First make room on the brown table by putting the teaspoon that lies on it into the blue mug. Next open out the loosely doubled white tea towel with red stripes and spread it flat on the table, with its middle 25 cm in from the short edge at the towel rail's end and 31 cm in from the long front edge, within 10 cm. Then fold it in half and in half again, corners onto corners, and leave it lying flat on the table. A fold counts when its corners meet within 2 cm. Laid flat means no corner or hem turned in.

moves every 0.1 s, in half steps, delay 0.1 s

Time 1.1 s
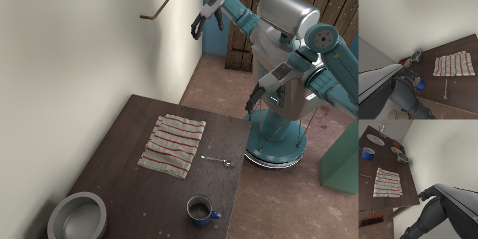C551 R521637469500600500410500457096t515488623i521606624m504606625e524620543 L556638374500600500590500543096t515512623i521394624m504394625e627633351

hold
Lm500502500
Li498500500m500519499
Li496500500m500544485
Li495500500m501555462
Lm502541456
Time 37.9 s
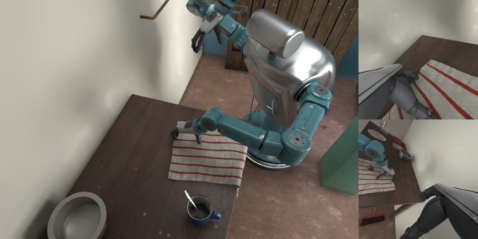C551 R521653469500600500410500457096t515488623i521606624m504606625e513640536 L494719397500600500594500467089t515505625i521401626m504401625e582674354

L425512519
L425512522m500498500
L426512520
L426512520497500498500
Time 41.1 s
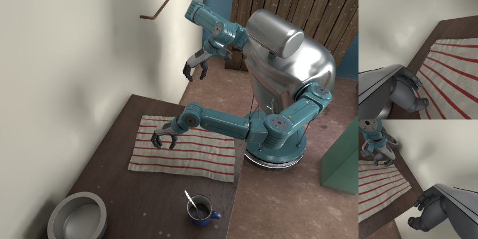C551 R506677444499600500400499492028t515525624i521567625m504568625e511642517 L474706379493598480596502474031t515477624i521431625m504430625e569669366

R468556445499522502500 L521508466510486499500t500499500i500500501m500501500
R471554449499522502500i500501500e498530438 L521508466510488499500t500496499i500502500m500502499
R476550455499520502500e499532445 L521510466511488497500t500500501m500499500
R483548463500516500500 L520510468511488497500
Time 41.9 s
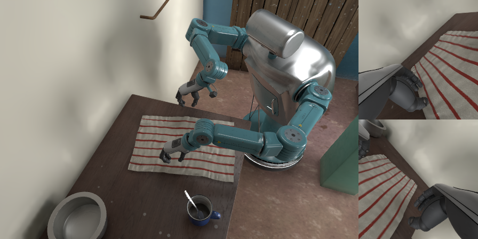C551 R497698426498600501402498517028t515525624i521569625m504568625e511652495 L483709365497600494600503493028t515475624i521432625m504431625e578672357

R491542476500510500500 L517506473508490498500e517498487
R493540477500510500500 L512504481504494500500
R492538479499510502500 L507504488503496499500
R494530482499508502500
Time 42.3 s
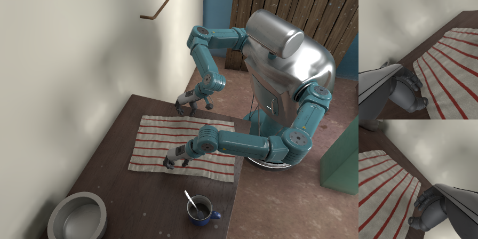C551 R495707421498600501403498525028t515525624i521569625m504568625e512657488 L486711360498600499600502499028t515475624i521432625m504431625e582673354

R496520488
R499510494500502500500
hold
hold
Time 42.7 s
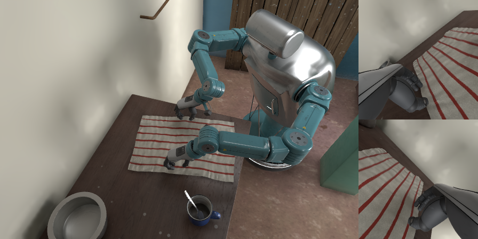C551 R494711419497600501404497528028t515525624i521569625m504568625e513660485 L486711360499600500600501500028t515475624i521432625m504431625e582673354

R501508503 L501508503500498500500
R500516507500498500500 L501516506501498503500
R501528510500496500500 L505528508501496503500
R500532512500496500500 L506532509
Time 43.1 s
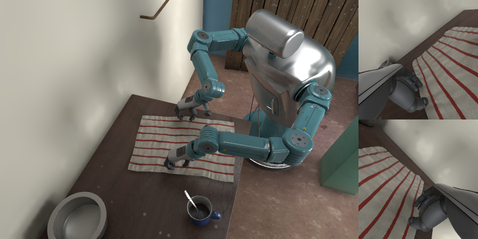C551 R494713420497600501404497527028t515525624i521569625m504568625e512661485 L486713361497600500600503501028t515475624i521432625m504431625e583673353

R501530510500496500500 L506530509500496500500
R501524506 L501524506
R501514503 L501516503
R499508502 L500510500
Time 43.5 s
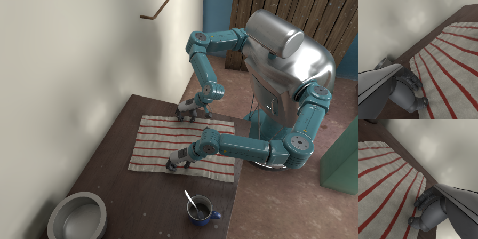C551 R495719422497600500403497525028t515525624i521569625m504568625e510663487 L487719362497600500600503503028t515475624i521432625m504431625e584676352

R500504500
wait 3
R500502500 L500502500t500498500i500501500
R500504500t500499500 L500504500t500494499i500503500m500502500
R500506500 Lt500493499i500504500
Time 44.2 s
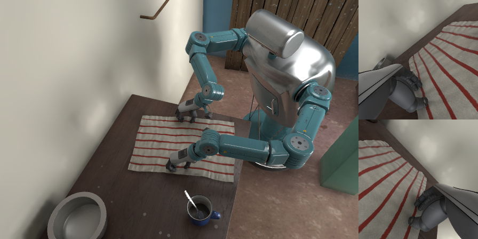C551 R495719422497600500403497525028t515526624i521569625m504568625e510664487 L487719362497600500600503503027t515474624i521433625m504431625e584676352

L500506500
Lt500498500m500502500
R498508499 L498506499
Rt500498501 L498508499t500501501
hold
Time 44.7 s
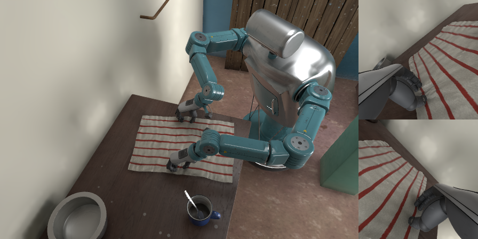C551 R495720422497600500403497525028t515526624i521569625m504568625e510664487 L487720362497600500600503503019t515469623i521436625m504434625e584677352

R500506500t500503501i500495500m500495500 Lt501497500i500502500m500502500
Rt500504500 Lt501493498i499505499m500503499
Rt500505500i500495500m500495500 Lt501492498i499505499m500504499
R497508501t500506500i500495500m500495500 Lt501493498i500505498
Ri500495500m500495500 Li500503499
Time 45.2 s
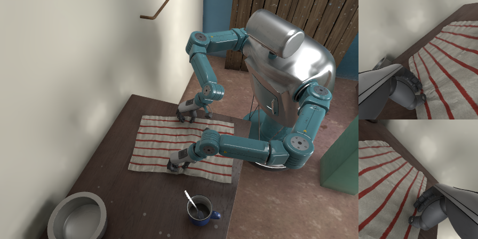C551 R495719422498600500403498525020t515528625i521563625m504563625e510664487 L487720362497600500600503503009t516463622i520440624m504438624e584677352

R497508501502500501500t500506500i500495500m500494500 Lm500501500
Rt500506500i500494500m500494500
R497506501t500507500i500494500m500494500 Lt500499500i500501500m500501500
Rt500507500i500494500m500494500 L500508500
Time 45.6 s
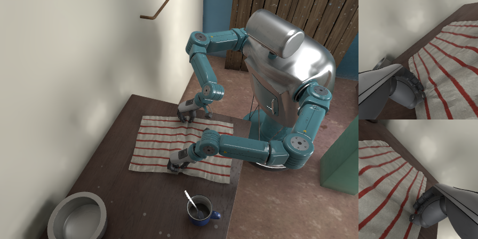C551 R495719422498600500403498525008t515533625i521557626m504556626e510664487 L487720362497600500600503503005t516461621i521442623m504439624e584677352

Rt500507499i500494499m500494499 Lt500498500i500501500
Rt500508499i500494499m500494499 Li500501500m500501500
Rt501508499i500494499m500495500
R500508500t501503499i500496499m500498500 Li500502500
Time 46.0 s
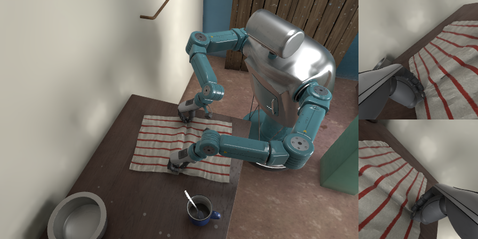C551 R495719422497600500403497525000t514538625i521552626m504550625e510664487 L487720362497600500600503503003t516460622i521443623m504440624e584677352

Rt501508498i499496499m500498499 Lt500498500m500501501
Rt501513496i499493498m500496498
Rt502516495i499491497m500495498 L499510497i500502500m500501500
R497508501 Lt500498500m500501500
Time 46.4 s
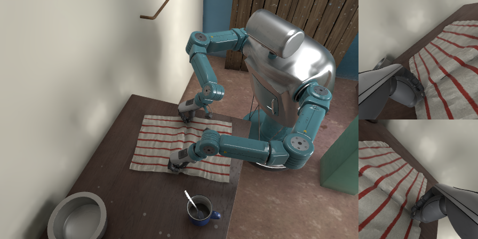C551 R495719422497600500403497525000t514539625i521551626m504549626e510664487 L487720362497600500600503503000t516458622i521444624m504441624e584677352

R497506501 L501510498i500502500m500501500
hold
R499508502t502516495 L501508498t500498499i500502499m500502500
Li500503499
Lt500498499
hold
L501510498
R498506499
hold
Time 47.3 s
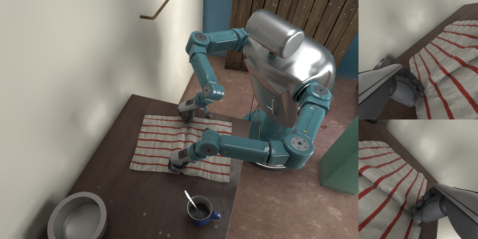C551 R495719422497600500403497525000t514539626i522549625m503548626e510664487 L487720362497600500600503503000t516457622i521446623m504444624e584677352

R500508500
Ri499492497
hold
R497508501m501495497
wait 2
R500506500 L501506498
R498502499 L501502498
R498494499 L501494498
R500486500 L499482497
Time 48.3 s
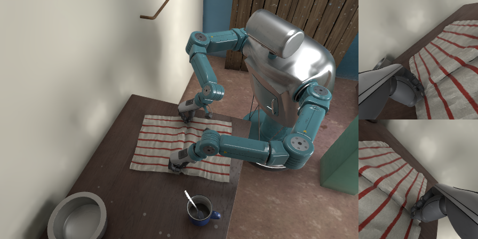C551 R495719422497600501403497525000t515539626i522549625m504548626e510664487 L487720362497600500600503503000t516457622i521446624m504444624e584677352

R500474500 L498470499
R499466502 L500464500501500498500
R499466502 L500464500t500498500
R500468500501500498500 L500466500t499506503i500497502m500499502
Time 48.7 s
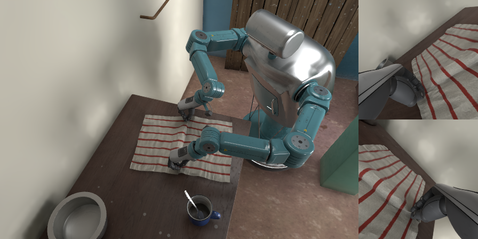C551 R495714422497600501403497525000t515539626i522549625m504548626e511661487 L487715362498600500600502503000t516457622i521446624m504444624e584675352

L499480502t499503503i500500502m500502502
Lt500501502m500503501
R500502500 Lt500497500i500505500m500505500
R500500500 L500500500i500502499m500501499
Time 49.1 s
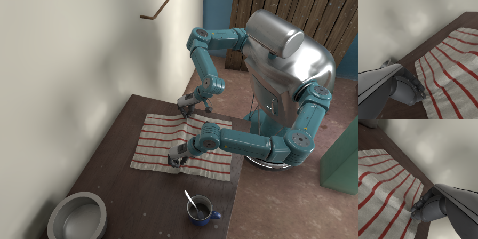C551 R495710422498600501403498525000t515540626i522549625m504548626e511659487 L487710362498600500600502503000t515460624i521446626m504446626e583673353

Lt501494498i500505498m500502499
Lt501490496i500507497m500503498
Lt501490497m500503499
L500502500t501498499i499500500m500496501
L499502502t500514501i501486501m500487501
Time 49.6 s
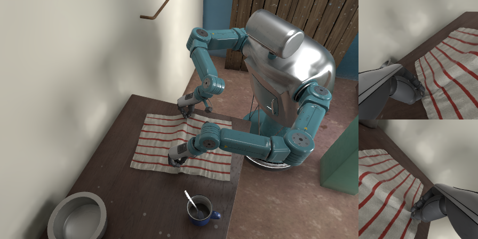C551 R495710422498600501403498525000t515540626i522549625m504548626e511659487 L487710362498600500600502503000t515457623i522448625m504449624e583673353

L500504504500502500500t501522501i500478501m500475502
L500504507500504500500t500526501i500482500m500481500
L500504507500504500500i499485500m500485500
L499504506
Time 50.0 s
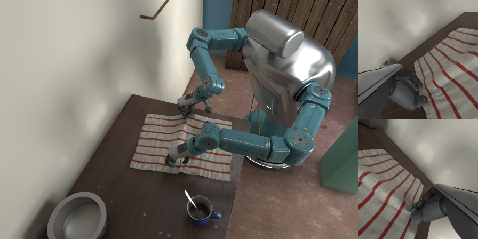C551 R495710422498600501403498525000t515540626i522549625m504548626e511659487 L487710363498600500600502502032t515476625i522430626m504428626e583673353

L499504506500502500500i500495500
L499504506500504500500m500499500
L500504507
L500504507500502500500
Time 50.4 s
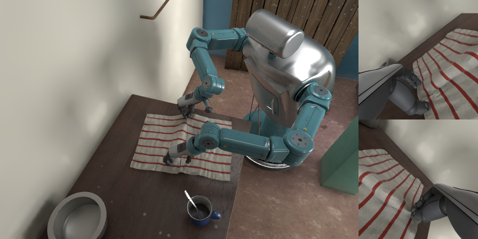C551 R495710422498600501403498525000t515540626i522549625m504548626e511659487 L487711364498600500600502500048t515485625i521422626m504421626e583674353

L500504504500504500500
L500504504
L499504506500502500500
L499504506500502500500
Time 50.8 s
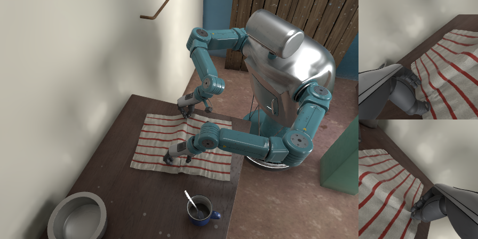C551 R495710422498600501403498525000t515540626i522549625m504548626e511659487 L487712366498600500600502497049t515485625i521422626m504421626e583674353

L499508506500504500500
L500512504
L501518503
L500522500
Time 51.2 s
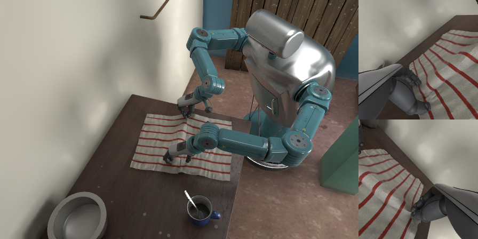C551 R495710422498600501403498525000t515540626i522549625m504548626e511659487 L487714367498600500600502495049t515485625i521422626m504421626e582675353

L500524500
L500522500
L500516500
L500510500
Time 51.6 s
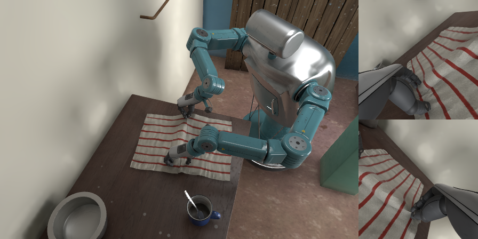C551 R495710422498600501403498525000t515540626i522549625m504548626e511659487 L487718367498600500600502495049t515485625i521422626m504421626e583677353

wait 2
L500502500
hold
L500504500
L500506500
hold
L500508500
Lt501500500
Lt501496500i500504500m500504500
Lt501495500i500506500m500505500
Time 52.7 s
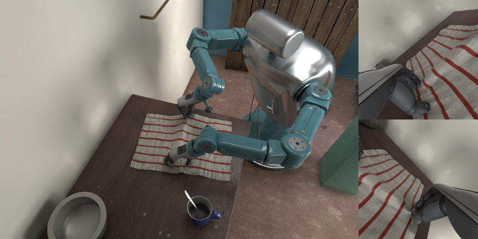C551 R495710422498600501403498525000t515540626i522549625m504548626e511659487 L487719367498600500600502495048t515485624i521422626m504421626e583678352

Lm500505500
Lt500495500i500506500m500505500
Li500506500m500505500
Lt500495500i500506500m500506500
